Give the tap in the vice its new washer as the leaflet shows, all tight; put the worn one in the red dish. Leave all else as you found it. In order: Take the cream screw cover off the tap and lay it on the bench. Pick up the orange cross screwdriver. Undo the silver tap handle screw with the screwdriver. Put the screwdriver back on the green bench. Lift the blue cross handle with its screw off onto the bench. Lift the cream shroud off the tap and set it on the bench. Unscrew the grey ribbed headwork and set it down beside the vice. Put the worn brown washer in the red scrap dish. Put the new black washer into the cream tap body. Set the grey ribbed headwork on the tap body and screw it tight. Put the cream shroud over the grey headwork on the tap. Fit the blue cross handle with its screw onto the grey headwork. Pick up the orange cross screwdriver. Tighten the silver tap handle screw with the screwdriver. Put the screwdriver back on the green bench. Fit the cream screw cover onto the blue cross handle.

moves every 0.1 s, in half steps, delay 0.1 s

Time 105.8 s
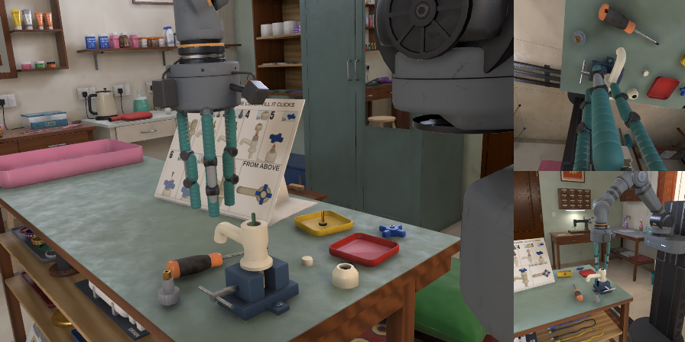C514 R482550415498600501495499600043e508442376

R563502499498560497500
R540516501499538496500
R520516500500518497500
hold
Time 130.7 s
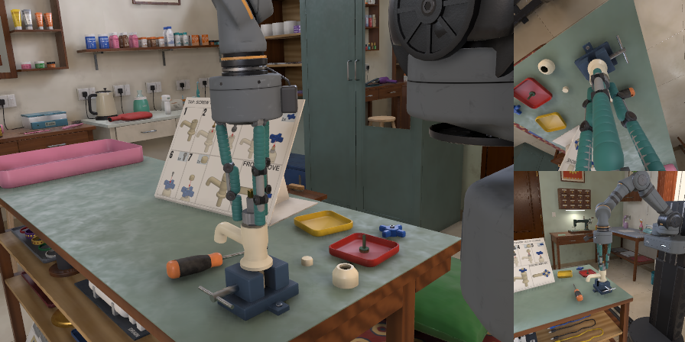C514 R494556415499600500441500419031e514446373

hold
R500500500499492498500
R500500500500450500500
R500502500500406500500
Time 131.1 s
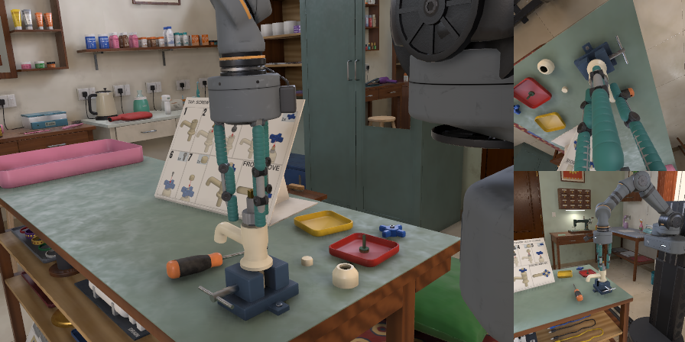C514 R494556414500600500443500418041e514446372

R503500500500386500500
R500500500500382500500
R500500500498382501500
R500500500498382501500
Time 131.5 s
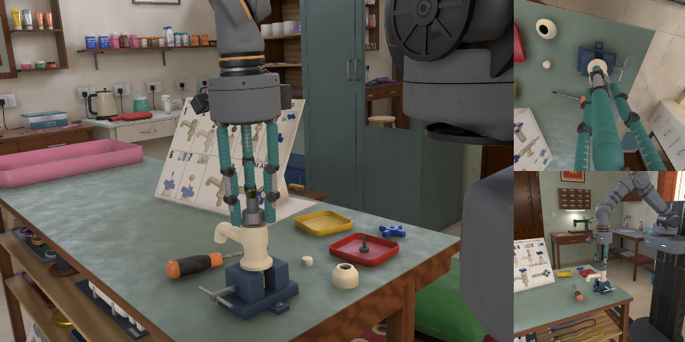C514 R494557414500600500518500402041e514445374

R500500500498382501500
R500500500498382501500
R500500500498382501500
R500500500500382500500
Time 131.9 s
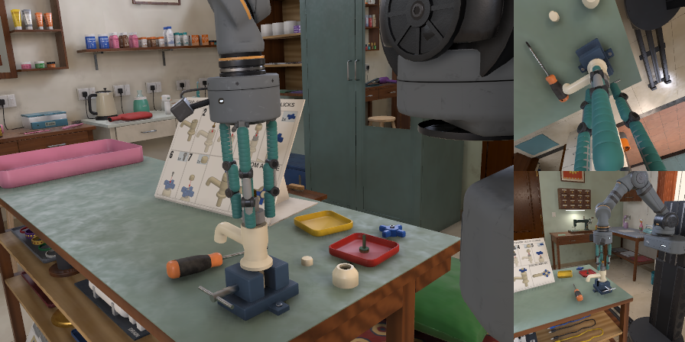C514 R494556414500600500588500452041e514443376

R501500502500382500500e500498500
R502500499498382501500
R500500500498382501500
R501500502498382501500
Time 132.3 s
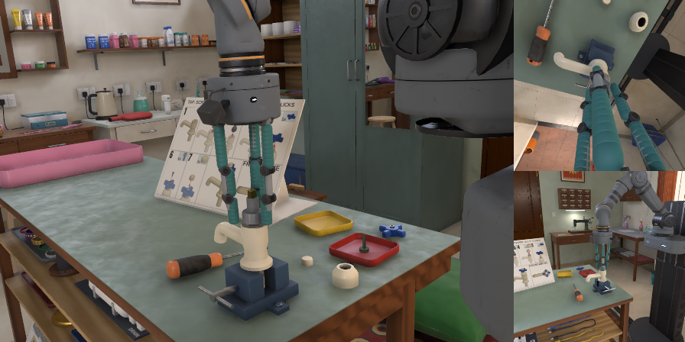C514 R494556414500600500593500538041e514442376

R500500500498382501500
R500500500500382500500
R500500500500382500500
R500500500498382501500
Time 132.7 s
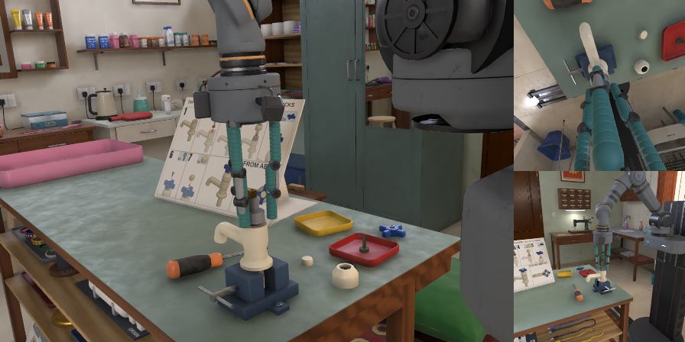C514 R494556415500600500529500596041e514440378

R500500500498382501500
R500500500500382500500
R500500500500382500500
R500500500500390500500
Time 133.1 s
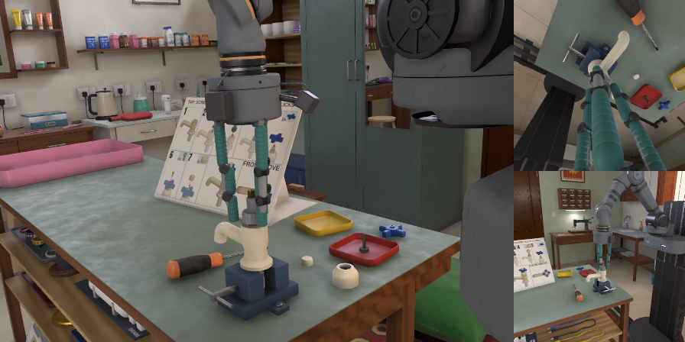C514 R494556415500600501444499583041e515439381

R500500500498432501500
R500500500497476500500
hold
hold
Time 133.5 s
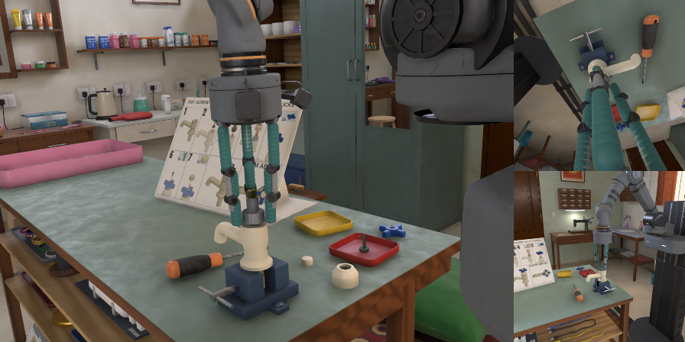C514 R494556414500600500410500543041e516438382

R500500500501502502481
hold
hold
hold
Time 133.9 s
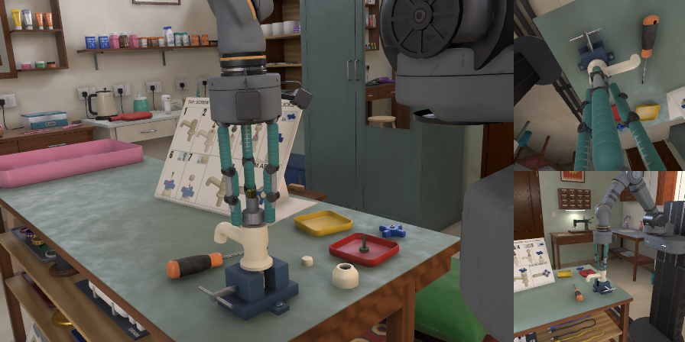C514 R494556415499600500410499543037e516438382

hold
hold
hold
hold
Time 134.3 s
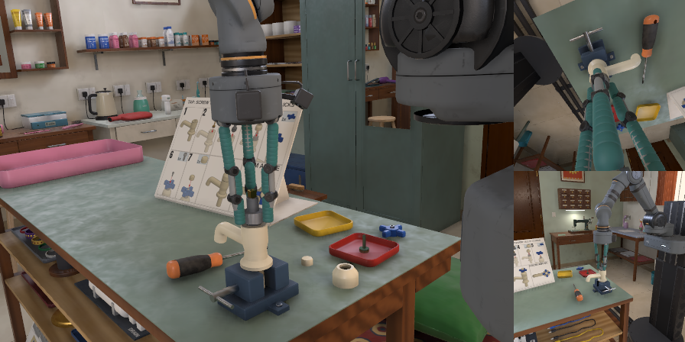C514 R494556415499600500410500543031e516438382

R497500500500508500500
R497500500500550500500e493506490
R497500500502594499500
R497500500502614499500
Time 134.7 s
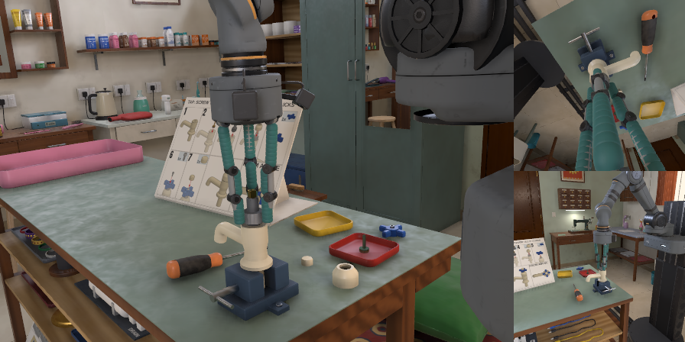C514 R494557415499600500417500556031e515439381

R497500500500618500500
R497500500500620500500
R497500500500620500500
R497500500500620500500
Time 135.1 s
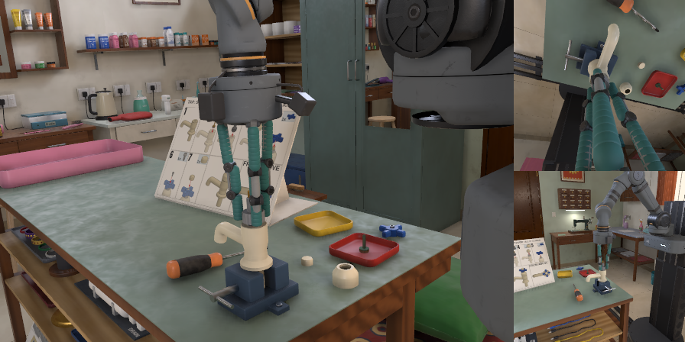C514 R494557415500600500490500599031e515440379

R497500500502620499500
R497500500500620497500
R497500500499618498500
R497500500500618500500
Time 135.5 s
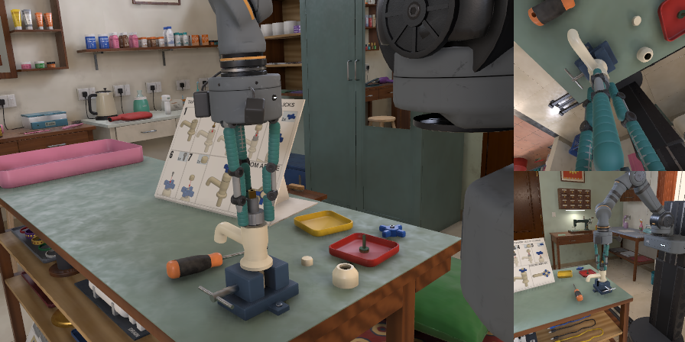C514 R494557415500600500571500571031e514441378

R497500500502620499500
R497500500502620499500e497512485
R497500500500620500500
R497500500502618499500
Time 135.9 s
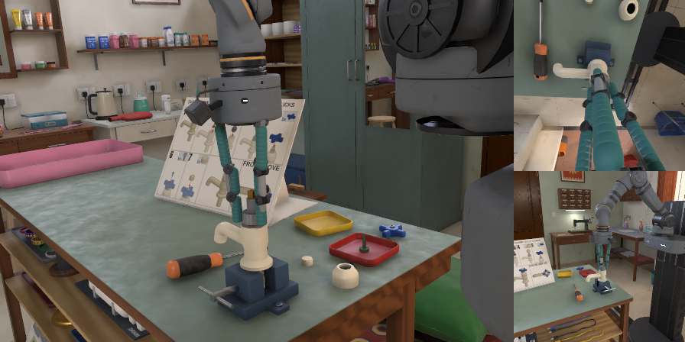C514 R494557415500600500599500489031e514443376

R497500500502620499500
R497500500502620499500
R497500500502620499500
R497500500500620497500
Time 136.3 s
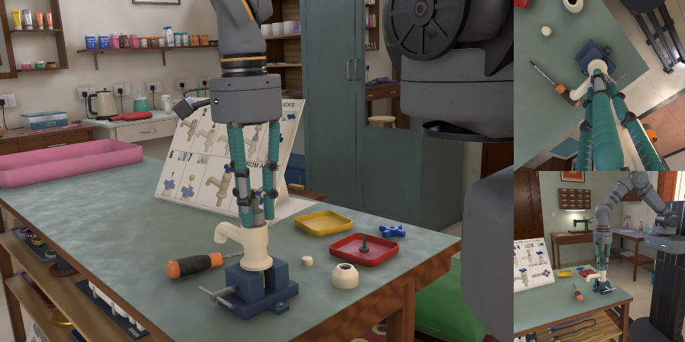C514 R494557415500600500554500416031e514444375

R497500500500618497500
R497500500502620499500
R497500500502612499500
R497500500499570498500
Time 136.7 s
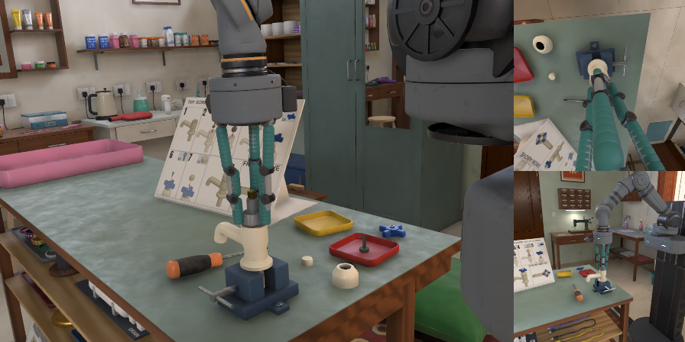C514 R494557415500600500469500405031e514446373

R497500500499526498500
hold
hold
R497500500500500500510
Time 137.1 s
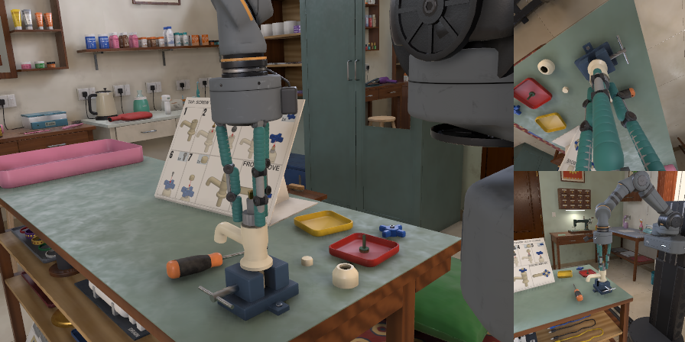C514 R494557415500600500441500419031e514446373

hold
hold
hold
R502500499499492498500
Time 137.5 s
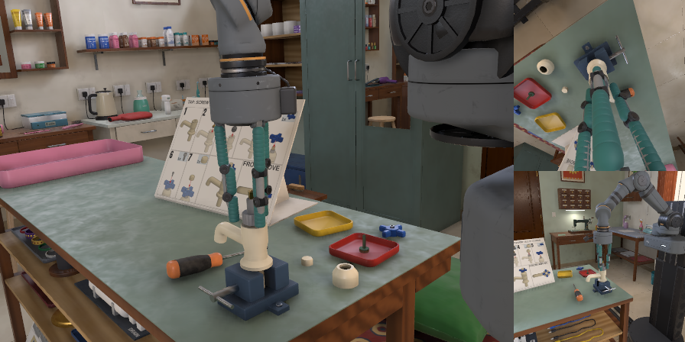C514 R494557414499600500441500419041e514446373

R502500499500450500500
R500500500500406500500
R498500501500386500500
R500500500500382500500e498500504
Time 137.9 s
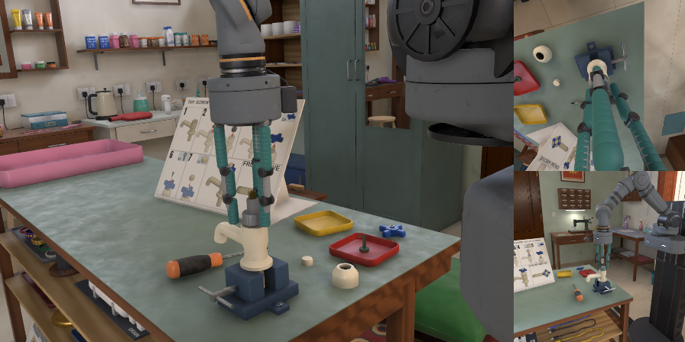C514 R494557414500600500474500403041e514445373

R500500500498382501500
R502500499498382501500
R501500502498382501500
R500500500500382500500
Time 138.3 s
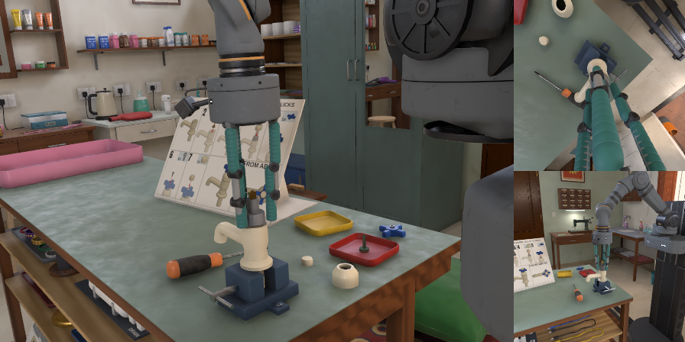C514 R494557414500600500559500419041e514444374

R500500500500382500500
R500500500498382501500
R500500500498382501500
R500500500498382501500
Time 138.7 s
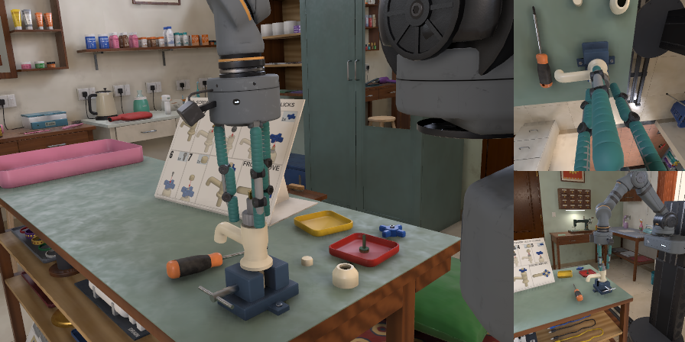C514 R494557414500600500600500494041e514443376

R500500500498382501500
R500500500500382500500
R501500502500382500500e501498504
R500500500498382501500
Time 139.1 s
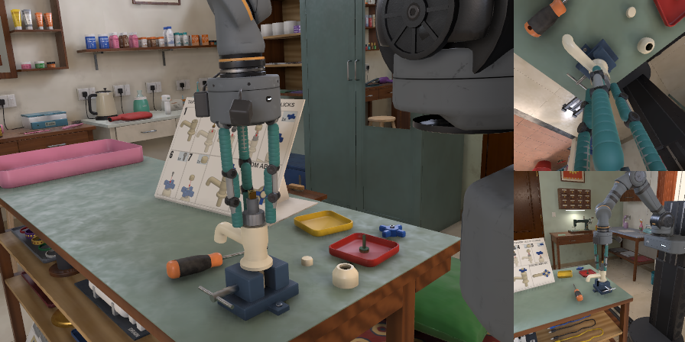C514 R494557414500600501567500574041e514441378

R500500500498384501500
R500500500500382500500
R502502499499382498500
R500500500500382500500
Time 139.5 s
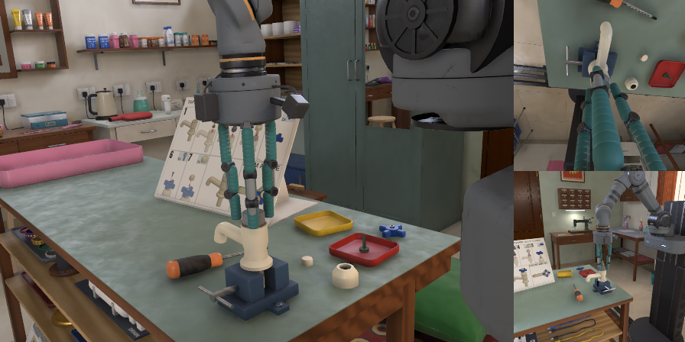C514 R494557414500600500485500599041e514440379

R500500500498382501500
R500500500498390501500
R501500502500432500500
R500500500500474500500
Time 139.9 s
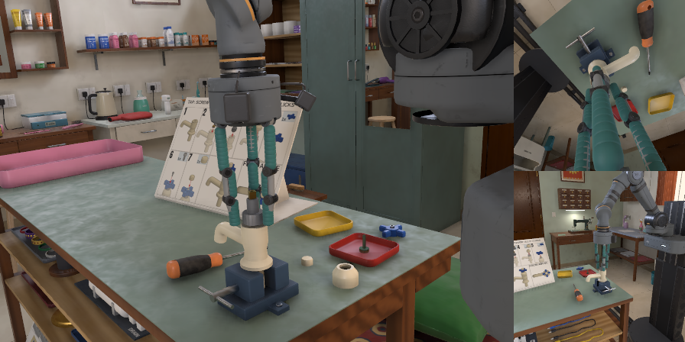C514 R494557414500600500415500553041e515439382

hold
hold
R500500500500502500481
hold
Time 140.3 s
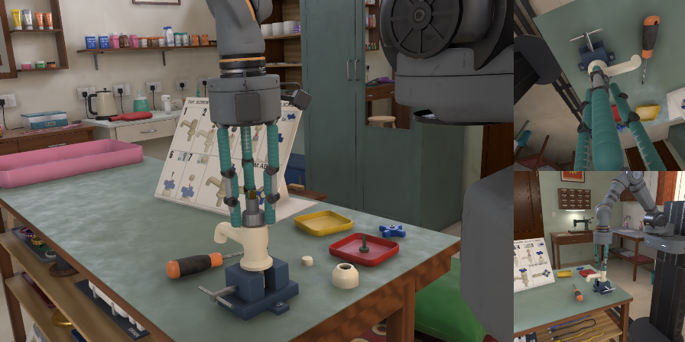C514 R494557414500600500409500542041e515439382

hold
hold
hold
hold
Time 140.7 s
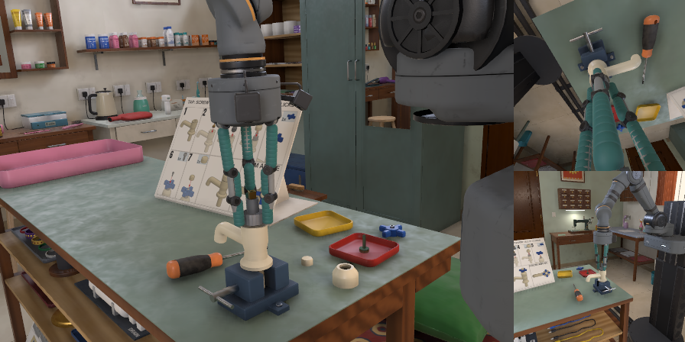C514 R494557414500600500410500543032e515439382

hold
hold
R499500498500508500500
R499500498500548500500
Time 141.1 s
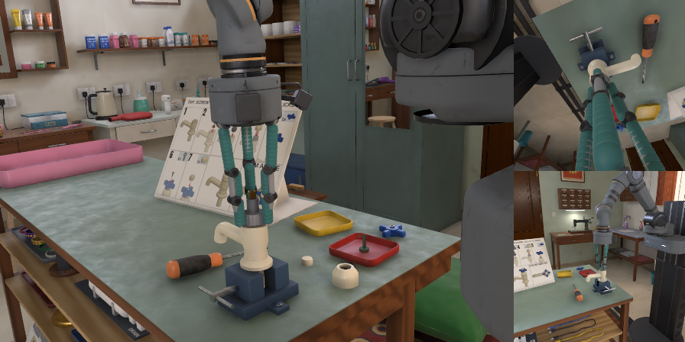C514 R494557415500600500410500543030e515439382

R499500498500594500500
R497500500500614500500e493508487
R497500500500618500500
R499500498500620500500
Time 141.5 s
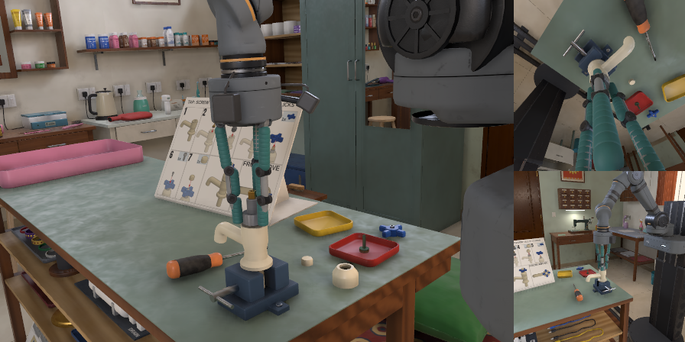C514 R494557415500600500448500585030e515439381

R497500500500620500500
R497500500500620500500
R497500500502618499500
R497500500502618499500
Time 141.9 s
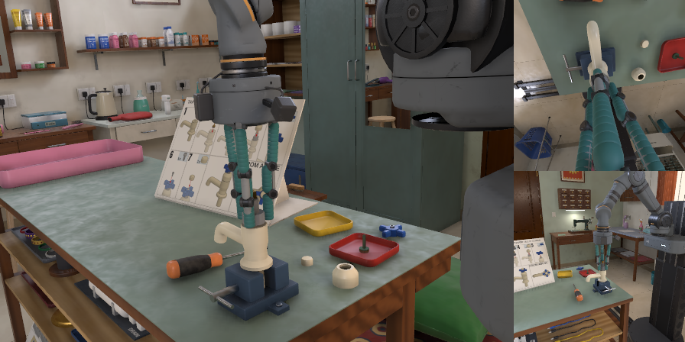C514 R494557415500600500534500594030e514441379

R497500500500618500500
R497500500500620500500
R497500500500620500500e498512487
R497500500500618500500
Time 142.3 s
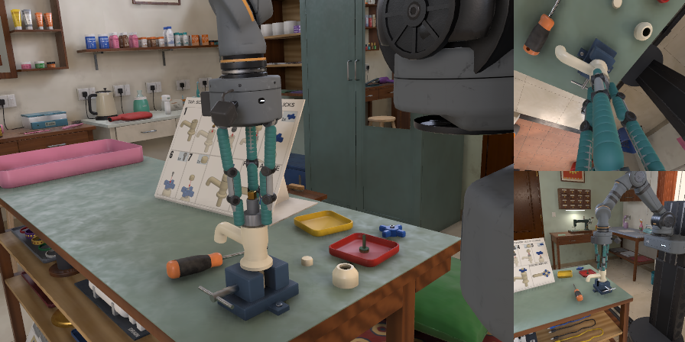C514 R494557415500600500594500533030e514442377

R497500500500620497500
R497500500500620497500
R497500500500618500500
R497500500502618499500
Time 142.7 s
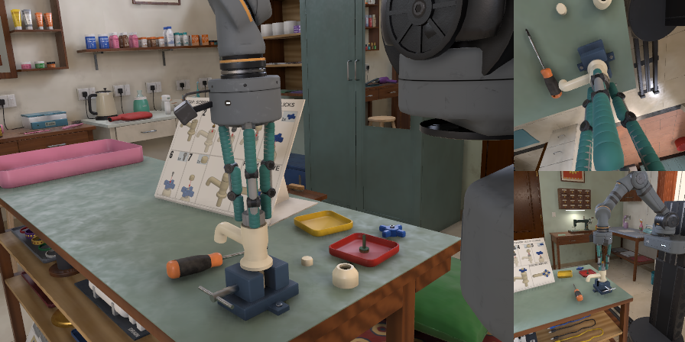C514 R494557415500600500585500447030e514444375

R497500500502618499500
R497500500502620499500
R497500500502620499500
R497500500502618499500
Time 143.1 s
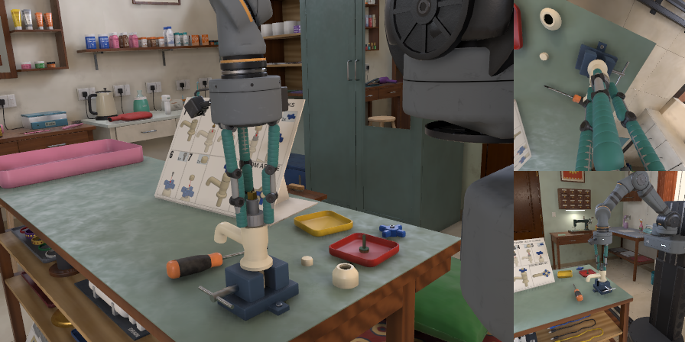C514 R494557415500600500513500401030e514445374

R497500500502610499500
R497500500502570499500
hold
hold
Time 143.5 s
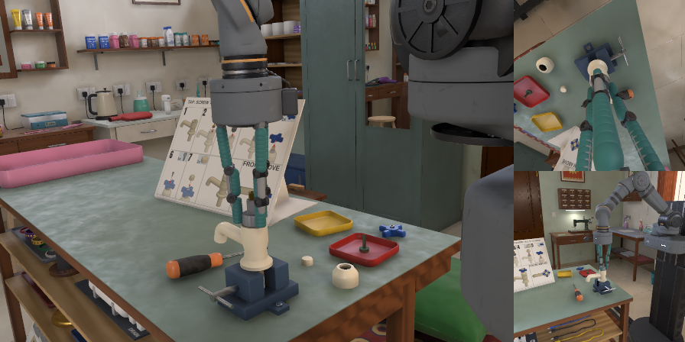C514 R494557415499600500443500418030e514446373

hold
R497500500499500498511
hold
hold
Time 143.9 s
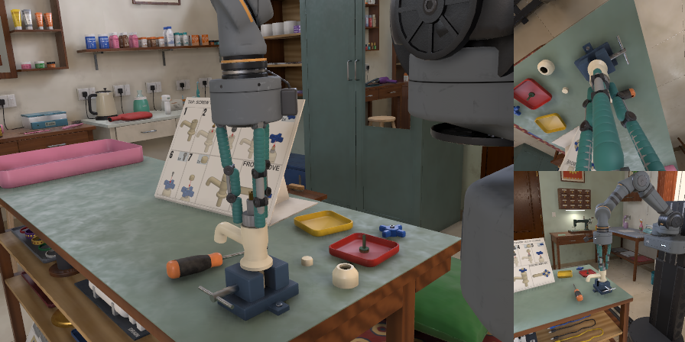C514 R494557415500600499441499419032e514447373

hold
hold
hold
R500500500500474500500
R500500500500426500500
